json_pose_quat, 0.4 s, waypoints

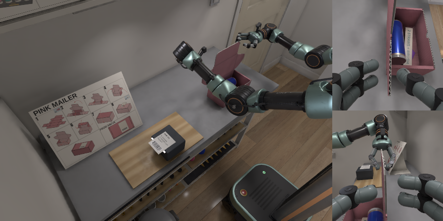R 629 -105 266, 8 100 0, 100 -8 0, 23, tips 0 -21 129, 12 19 131, -12 19 131. L 627 162 207, -5 -67 -74, -100 2 4, 23, tips 0 21 146, 12 -19 147, -12 -20 147. Base. Camera 69 872 913, 51 -41 -76, -62 -78 0
{"right": {"position": [0.629, -0.105, 0.266], "rotation": [0.480, -0.519, -0.479, -0.520], "gripper": 0.023, "thumb": [0.000, -0.021, 0.129], "index": [0.012, 0.019, 0.131], "middle": [-0.012, 0.019, 0.131]}, "left": {"position": [0.627, 0.162, 0.207], "rotation": [0.269, 0.658, -0.663, 0.236], "gripper": 0.023, "thumb": [0.000, 0.021, 0.146], "index": [0.012, -0.019, 0.147], "middle": [-0.012, -0.020, 0.147]}, "base": [0.000, 0.000, 0.000]}

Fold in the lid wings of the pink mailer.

{"right": {"position": [0.629, -0.063, 0.267], "index": [0.012, 0.020, 0.130], "middle": [-0.012, 0.020, 0.131]}, "left": {"position": [0.624, 0.137, 0.178], "rotation": [0.267, 0.664, -0.657, 0.239]}}
